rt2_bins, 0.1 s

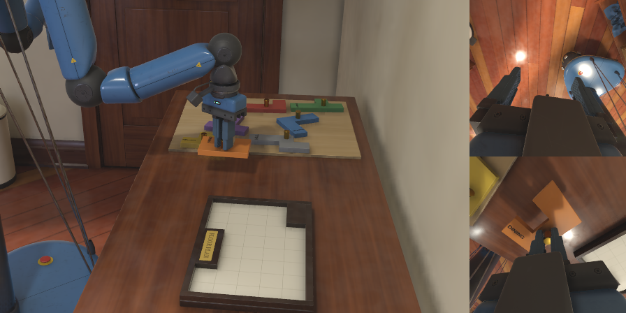R 374 -425 829, 0 1 -100, 29 -96 -1, 15. L 325 486 843, 0 0 -100, 0 -100 0, 94. Base. Camera -372 -1491 1424, 53 73 -44, 81 -58 2

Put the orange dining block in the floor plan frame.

0 117 109 128 128 128 128 255 128 128 128 128 128 128 0 128 128 128
